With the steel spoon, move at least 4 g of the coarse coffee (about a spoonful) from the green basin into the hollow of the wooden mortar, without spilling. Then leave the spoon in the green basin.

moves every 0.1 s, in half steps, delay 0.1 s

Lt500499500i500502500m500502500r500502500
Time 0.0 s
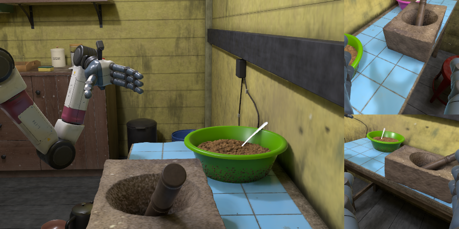C514 R399543398589507545546479413126t500425645i523574647m500574647r477574647e291505327 L458543499548529417412511453126t500576645i523426647m500426647r477426647e403599530

Lt500502498i500504500m500504500r500504500
L500500500t500489504i500518505m500518505r500518505
Lt500472509i500518505m500518505r500518505
Lt500472508i500518504m500518504r500518504
Lt500477505i500519502m500519502r500519502
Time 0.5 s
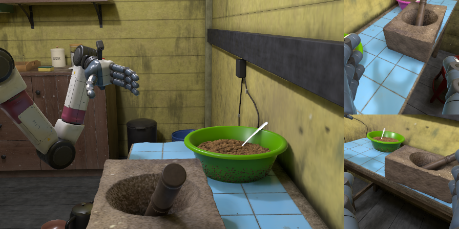C514 R400543398589507545546479413126t500425645i523574647m500574647r477574647e291505327 L458543499548529417412511453102t500562650i523442651m500442651r477442651e403599530

Li500519501m500519501r500519501
Lt500491500i500519500m500519500r500519500
Lt500492499i500518499m500518499r500518499
Lt500491499i500518498m500516498r500518498
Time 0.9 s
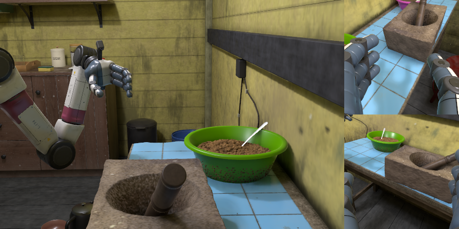C514 R400543398589507545546479413126t500425645i523574647m500574647r477574647e291505327 L458543499548529417412511453062t500544653i523465652m500465652r477465652e403599530

Lt500489498i500518497m500512498r500518497
Lt500488497i500518496m500509497r500518496
Lt500488496i500517494m500506497r500517494
Lt500489496i500517494m500505497r500516494
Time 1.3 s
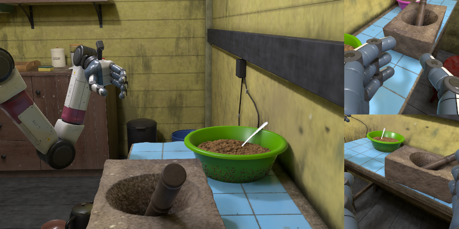C514 R400543398589507545546479413126t500425645i523574647m500574647r477574647e291505327 L458543499548529417412511453035t500532651i523486648m500480649r477486648e403599530

L513500505503492506500t500489495i500513494r500512494e496494519
L533502509505482514500i500510494r500509495e489480545
L552502515508472521500i500506495r500506495e485464572
L562502518511464525500i500504496r500504496e493450583
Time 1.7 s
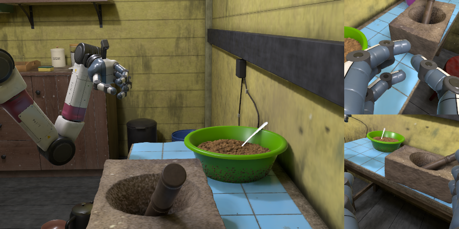C514 R400543398589507545546479413126t500425645i523574647m500574647r477574647e291505327 L462544500552535422416507446020t500521646i523502641m500483647r477501641e402598535

L570504519513458529500i500504496r500503496e516442573
L576506518513454533500i500503496r500502497
L580506518513450533500i500503495
L580508518513448533500
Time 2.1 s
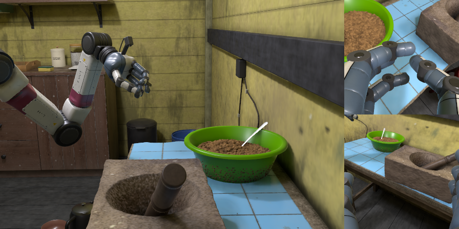C514 R400543398589507545546479413126t500425645i523574647m500574647r477574647e291505327 L478545504563554444435496424019t500520645i523507636m500483647r477505637e405586550

L580510516513448531500i500501498
L582510516511450529500
L586510517507452527500
L590512519505454526500
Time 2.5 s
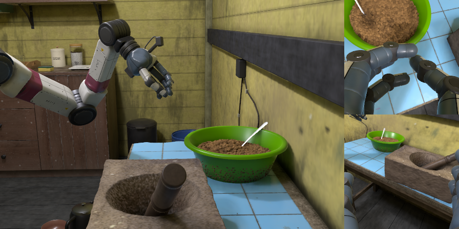C514 R399543398589507545545479413126t500425645i523574647m500574647r477574647e291505327 L495548508563572472468492406019t500520645i523508633m500483647r477505636e418569556

L597512520502458522500
L601512524498464518500
L605512527493468515500e542424496
L605512527489474511500e534416498
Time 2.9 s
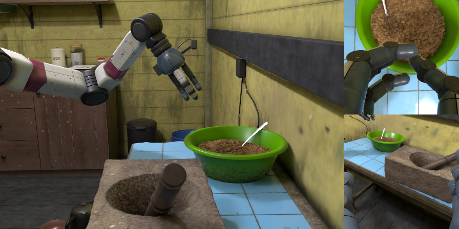C514 R400543398589507545545479413126t500425645i523574647m500574647r477574647e291505327 L516551513556582489497489401019t500520645i523508633m500483647r477505636e430553557

L605512527485480508500e530410497
L606512529480486504500e529410491
L602512530478490502500e532414483
L593510528480494500500
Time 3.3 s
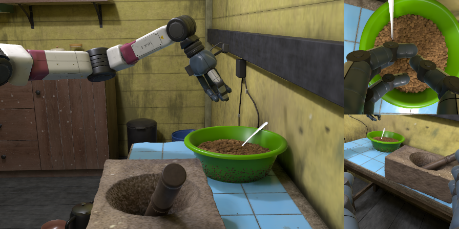C514 R399543398589507545545479413126t500425645i523574647m500574647r477574647e291505327 L538554518551585486511478403019t500520645i523508633m500483647r477505636e437533555

L583508526482496500500
L573506523482498500500e538448444
Re502502500 L552504515486500497500e531472454
L527502505
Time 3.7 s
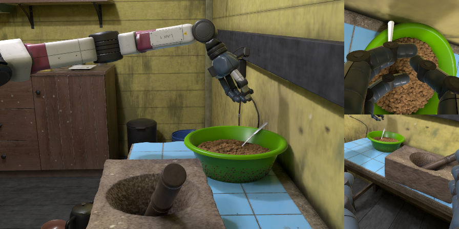C514 R399543398589507545546479413126t500425645i523574647m500574647r477574647e291505327 L554556523550583476513465407019t500520645i523508633m500483647r477505636e445518546

hold
hold
hold
hold
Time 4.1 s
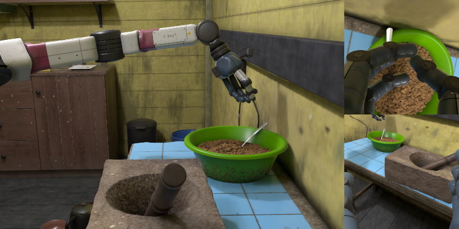C514 R400543398589507545546479413126t500425645i523574647m500574647r477574647e291505327 L556556523551582474512463408019t500520645i523508633m500483647r477505636e447517543

R500502500 L500502500
R502518498502500502500e501524492 L500520500502500502500e504522500
R504540496e506552481 L502542498e508550499
R504552496502500502500e511566475 L504554500502498502500e506564501
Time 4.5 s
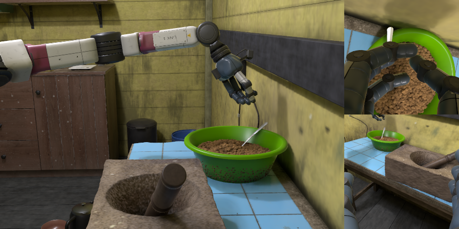C514 R400545398589507545546480413126t500425645i523574647m500574647r477574647e291507326 L556559523550583475513464407019t500520645i523508633m500483647r477505636e448519543

R502542498e509566475 L502542500e503564506
R502532500500500500500e506560479 L498520502498500498500e501554508
R500520500e503536488 L496502502496500496500e497530506
L498496502
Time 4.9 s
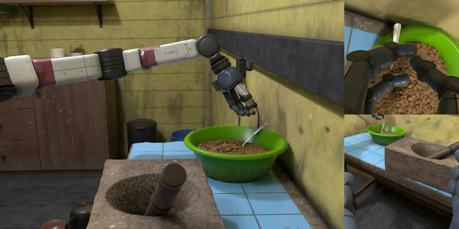C514 R400555397589508545546481413126t500425645i523574647m500574647r477574647e293521321 L556567523551583475513464408019t500520645i523508633m500483647r477505636e448532544

L498494502
hold
hold
L495518494510496499500
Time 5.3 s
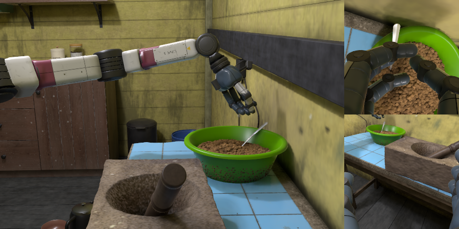C514 R400555397589508545546481413126t500425645i523574647m500574647r477574647e293523321 L556566523551582475513463408019t500520645i523508633m500483647r477505636e448533544

L491532489520492498500
L486544483526488495500
L484550480530486495500
L484552480530484495500
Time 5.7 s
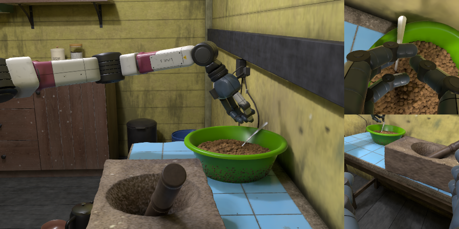C514 R400555397589508545546481413126t500425645i523574647m500574647r477574647e293523321 L554573521554583490519477405019t500520645i523508633m500483647r477505636e446535547

L488550479528486495500
L494546484524490498500
L501536488516492498500
L505526493508496499500
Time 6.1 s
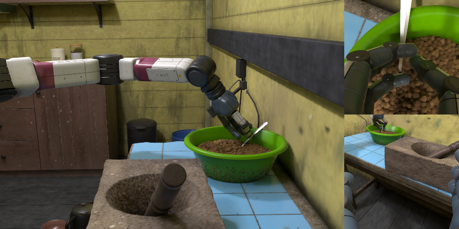C514 R400555397589508545546481413126t500425645i523574647m500574647r477574647e293523321 L552583518557581511527494404019t500520645i523508633m500483647r477505636e447536546

L510520497
L512516499500500500500
L510512499
L508510499
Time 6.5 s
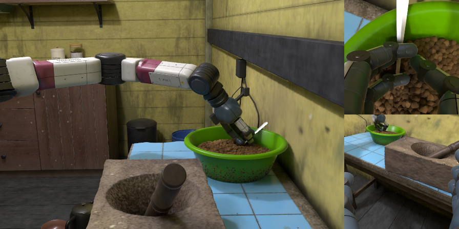C514 R400555397589508545546481413126t500425645i523574647m500574647r477574647e293523321 L554587517557581514528496404019t500520645i523508633m500483647r477505636e449535543

L508508497
L506508495
L504506498
L502502500
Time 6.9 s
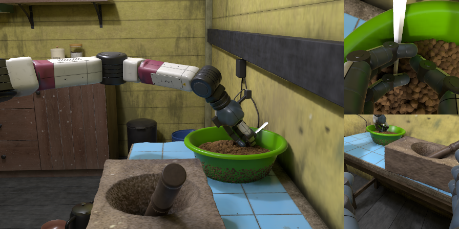C514 R400555397589508545546481413126t500425645i523574647m500574647r477574647e293523321 L555589516557581514528496404019t500520645i523508633m500483647r477505636e450534542

hold
hold
hold
hold
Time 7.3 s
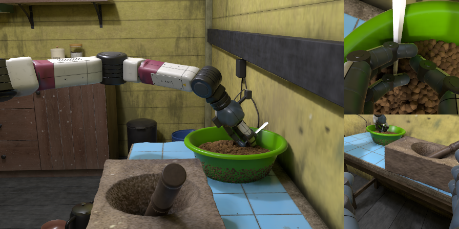C514 R400555397589508545546481413126t500425645i523574647m500574647r477574647e293523321 L555589516557581514528496404019t500520645i523508633m500483647r477505636e450534542

hold
hold
hold
hold
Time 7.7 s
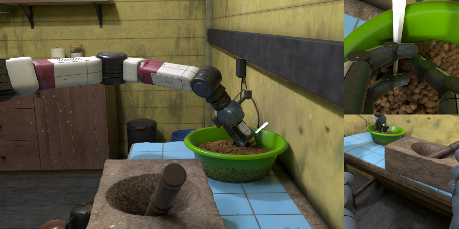C514 R400555397589508545546481413126t500425645i523574647m500574647r477574647e293523321 L555589516557581514528496404019t500520645i523508633m500483647r477505636e450534542

hold
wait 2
Lt500488499m500513497
hold
Lm500513496
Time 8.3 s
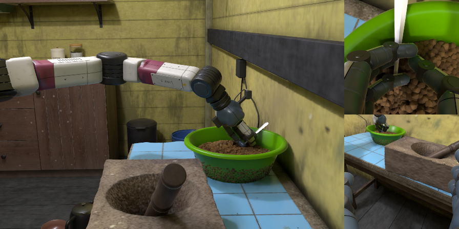C514 R400555397589508545546481413126t500425645i523574647m500574647r477574647e293523321 L555589516557581514528496404009t500515645i523509633m500488646r477505636e450534542

Lm500514494
Li500498502m500516492
Lt500495499i500497503
Lt500493498i500495504m500515492
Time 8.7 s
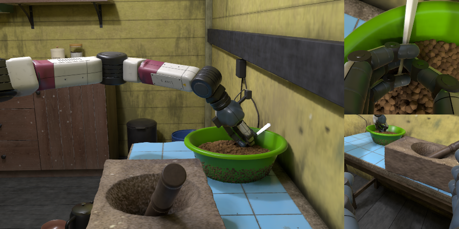C514 R400555397589508545546481413126t500425645i523574647m500574647r477574647e293523321 L555589516557581514528496404000t500510645i523510632m500494645r477507635e450534542

Lt500491496i500493505m500515491r500497502
Lt500490495i500492506r500496503
hold
hold
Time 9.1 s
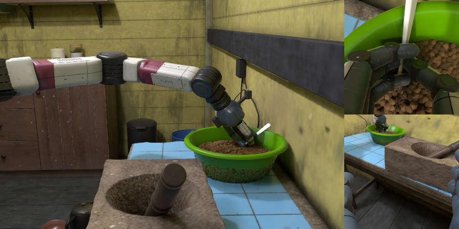C514 R400555397589508545546481413126t500425645i523574647m500574647r477574647e293523321 L555589516557581514528496404000t500509645i523509632m500494645r477506635e450534542

Lt500498499i500499501m500506496r500499501
Li500498501m500509494
Lt500497498i500497502m500512493r500498502
L500498500498502500500t500495497i500496503m500515492
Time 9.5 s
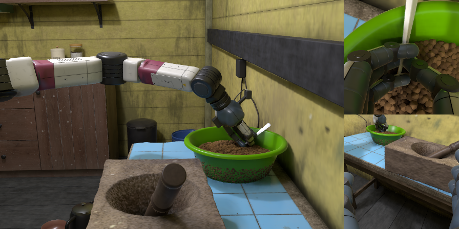C514 R400555397589508545546481413126t500425645i523574647m500574647r477574647e293523321 L555589516557581514528496404000t500510645i523510632m500493645r477506635e450534542

L502494498492510501500t500493496i500495504
L502490498484518502500t500492496i500494506m500515492r500496503
L500486498478522502500
L500486496474524505500
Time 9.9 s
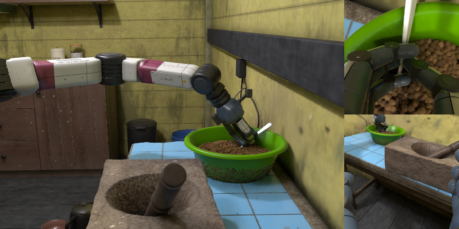C514 R400555397589508545546481413126t500425645i523574647m500574647r477574647e293523321 L556587516557582502520489403000t500509644i523509633m500494645r477506636e449535543

L500488498473524507500
L498490498473522509500
L496492498473518513500
L496492498475514515500
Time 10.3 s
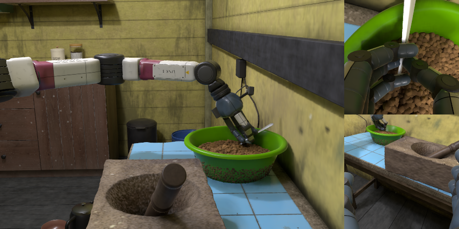C514 R400555397589508545546481413126t500425645i523574647m500574647r477574647e293523321 L555585515551583477505471405000t500509644i523509633m500493645r477506636e448535545

L494494499477508514500
L490494499479502514500
L486494499484496516500
L484492502488488515500
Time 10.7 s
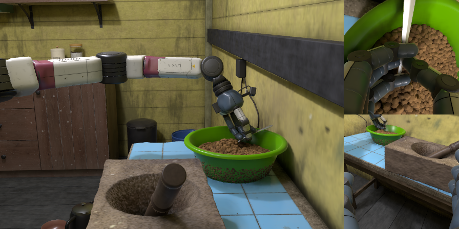C514 R400555397589508545546481413126t500425645i523574647m500574647r477574647e293523321 L553584514541583462505456410000t500509644i523509633m500493645r477506636e450534542

L482488504492482515500
L479486506493480513500
L479482506493478511500
L481482508489478511500
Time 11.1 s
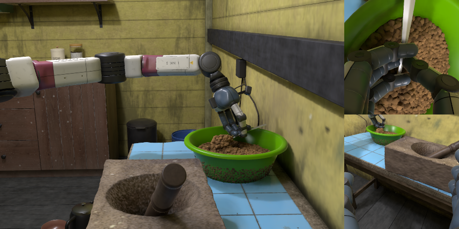C514 R400555397589508545546481413126t500425645i523574647m500574647r477574647e293523321 L549581515537584461521452415000t500509644i523509633m500493645r477506636e449534544

L485484510483480510500
L489488509479484512500
L493490509477490514500
L497492506482492518500
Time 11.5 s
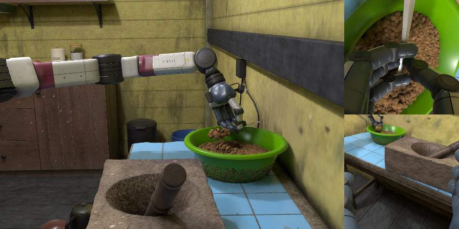C514 R400555397589508545546481413126t500425645i523574647m500574647r477574647e293523321 L546578517536582456536444425000t500509644i523509633m500493645r477506636e446536547

L498492504492492521500
L498488500502494524500
L500484498514494523500
L500480496522494518500
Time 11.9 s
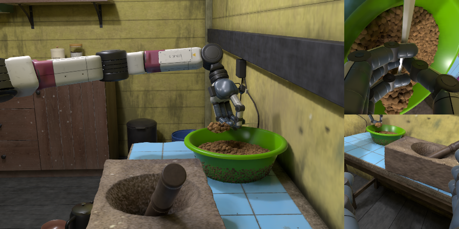C514 R400555397589508545546481413126t500425645i523574647m500574647r477574647e293523321 L545576518525585454548448430000t500509644i523509633m500493645r477506636e450532541

L498476496525496507500
L498474498520498500500
L498474500509500493500
L496476500499500490500
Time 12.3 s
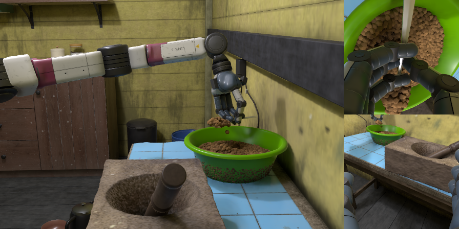C514 R400555397589508545546481413126t500425645i523574647m500574647r477574647e293523321 L545571517523592468552461424000t500509644i523509633m500493645r477506636e453528537

L496480500489500487500
L496486502487500489500
hold
L500500500498500498500
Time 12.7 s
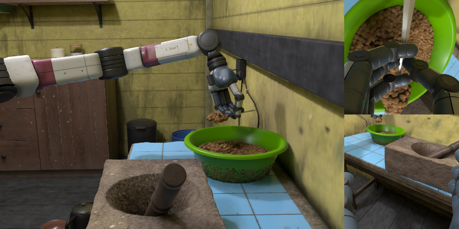C514 R400555397589508545546481413126t500425645i523574647m500574647r477574647e293523321 L544567518530588463549452427000t500509644i523509634m500493645r477506636e449531543

hold
L500500500
hold
hold
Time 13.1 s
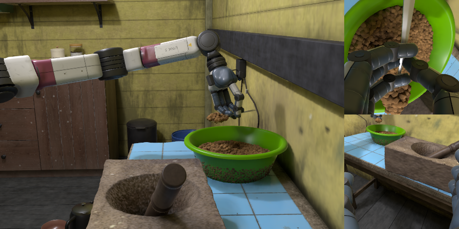C514 R400555397589508545546481413126t500425645i523574647m500574647r477574647e293523321 L545567518530588462549452427000t500509644i523509634m500493645r477506636e449531543

L493496491500496500500
L486490483500490500500
L482488480498486500500
L482490478498486500500
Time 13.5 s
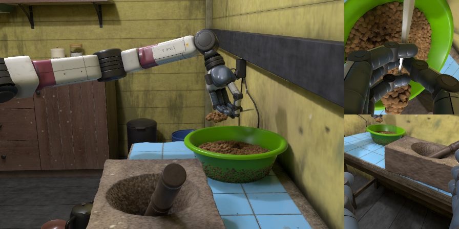C514 R400555397589508545546481413126t500425645i523574647m500574647r477574647e293523321 L543566515532587464552452430000t500509644i523509634m500493645r477506636e447533545

L477492474500484500500
L473492469500482500500
L468492463498478502500
L465492457498476502500
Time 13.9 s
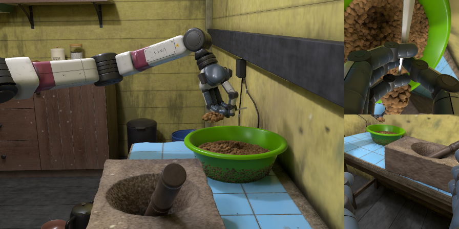C514 R400555397589508545546481413126t500425645i523574647m500574647r477574647e293523321 L538564509537587468561451437000t500509644i523509634m500493645r477506636e444536549

L463494454498476502500
L461496452500476500500
L461498450500474500500
L458500448498474502500
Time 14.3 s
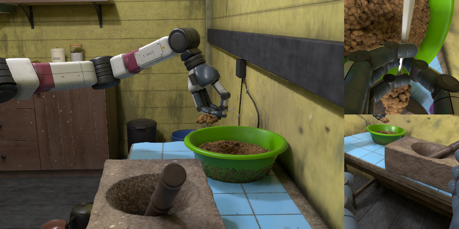C514 R400555397589508545546481413126t500425645i523574647m500574647r477574647e293523321 L530563500542587475571451449000t500509644i523509634m500493645r477506636e441539552

L456502446498474502500
L456502444500474502500
L456500444500472502500
L458500444498472500500
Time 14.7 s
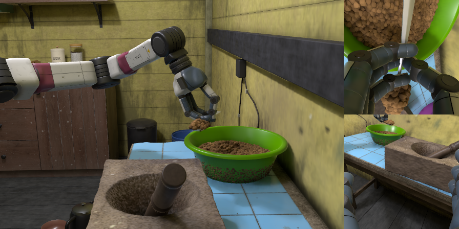C514 R400555397589508545546481413126t500425645i523574647m500574647r477574647e293523321 L521563488546587484580451465000t500509644i523509634m500493645r477506636e441539552

L458500442498474500500
L456500442500474502500
L456500440500472502500
L456500440500472500500
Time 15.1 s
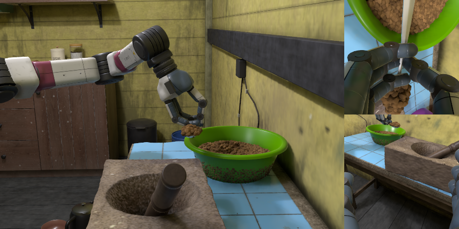C514 R400555397589508545546481413126t500425645i523574647m500574647r477574647e293523321 L511563477548587493585451482000t500509644i523509634m500493645r477506636e445535548

L456500440500472500500
L456500440500474502500
L455500438498474502500
L455500436498472502500
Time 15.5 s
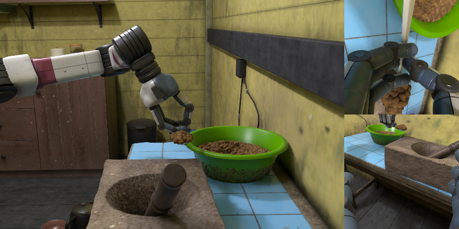C514 R400555397589508545546481413126t500425645i523574647m500574647r477574647e293523321 L502563464549587503587451499000t500509644i523509634m500493645r477506636e451528539

L457500436500472500500
L457500436500474500500
L455500436500474502500
L455500434500472502500
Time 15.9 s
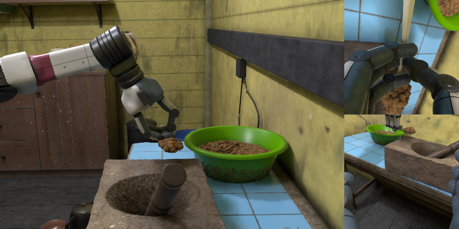C514 R400555397589508545546481413126t500425645i523574647m500574647r477574647e293523321 L492563451548587512585451517000t500509644i523509634m500493645r477506636e458519525

L457500432498472500500
L457500434498474500500
L461500438500474502500
L464500441500476502500
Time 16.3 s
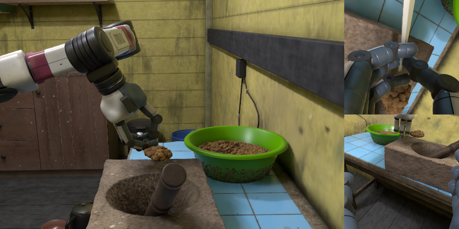C514 R400555397589508545546481413126t500425645i523574647m500574647r477574647e293523321 L483563437544587522580451534000t500509644i523509634m500493645r477506636e462512506

L469502449500480500500
L473500455498482500500
L475500456498484500500
L476500460500486500500
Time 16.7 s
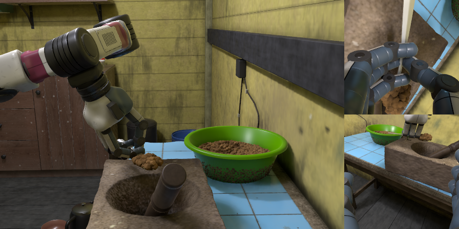C514 R400555397589508545546481413126t500425645i523574647m500574647r477574647e293523321 L477564426540587528575452546000t500509644i523508634m500493645r477506636e462509491

L483500476500490500500
hold
hold
hold
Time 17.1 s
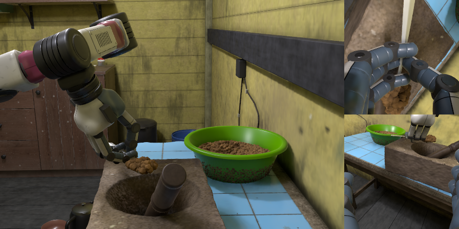C514 R400555397589508545546481413126t500425645i523574647m500574647r477574647e293523321 L474564422538587530572451550000t500509644i523509634m500493645r477506636e462508483

hold
hold
L502500500499500508500
L504500500498498518500
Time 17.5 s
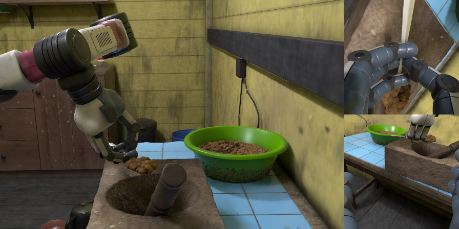C514 R400555397589508545546481413126t500425645i523574647m500574647r477574647e293523321 L474564422538588530572452550000t500509644i523508634m500493645r477506636e462508483

L508502499495496529500
L508502499495496533500
L508504499496496535500
L510504499496494537500
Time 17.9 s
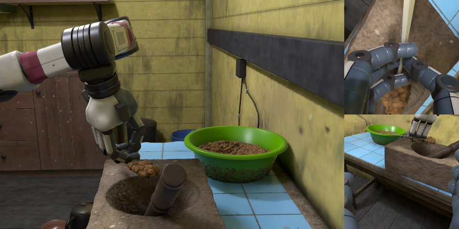C514 R400555397589508545546481413126t500425645i523574647m500574647r477574647e293523321 L475564422518594528579469553000t500509644i523508634m500493645r477506636e462510485

L510504499494494537500
L510504499494494537500
L510502499492492535500
L508504501489490533500
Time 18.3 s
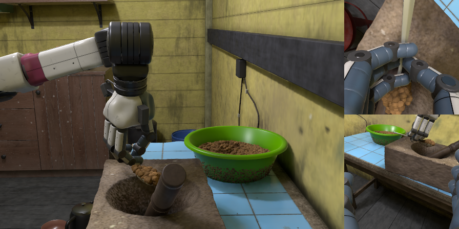C514 R400555397589508545546481413126t500425645i523574647m500574647r477574647e293523321 L476565422490596525582494557000t500509644i523508634m500493645r477506636e464514485

L506502501489488533500
L506502501489488533500
L506502501489488533500
L506502503489486533500
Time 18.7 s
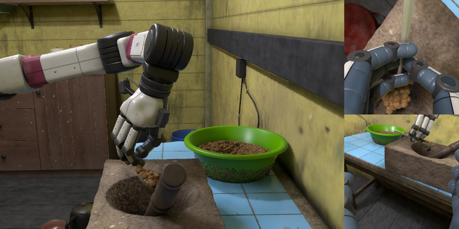C514 R400555397589508545546481413126t500425645i523574647m500574647r477574647e293523321 L477565421465592515575518563000t500509644i523508634m500493645r477506636e465518485

L506502501487486533500
L506502501487486533500
L506502501489488531500
L506502501489488529500
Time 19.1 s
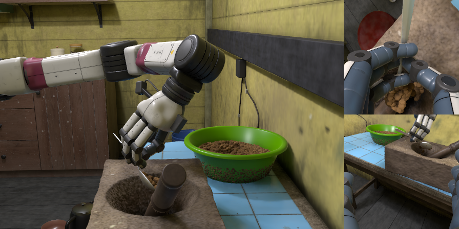C514 R400555397589508545546481413126t500425645i523574647m500574647r477574647e293523321 L478566422442581503561541568000t500509644i523508634m500493645r477507636e466523485

L504502502491490527500
L502504502492492521500
L500502500495494513500
hold
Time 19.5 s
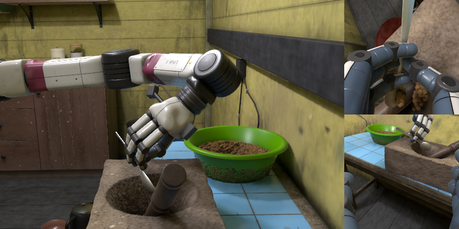C514 R400555397589508545546481413126t500425645i523574647m500574647r477574647e293523321 L478566422429570494548555568000t500509644i523508634m500493645r477507636e466528484

L500500502
hold
hold
hold
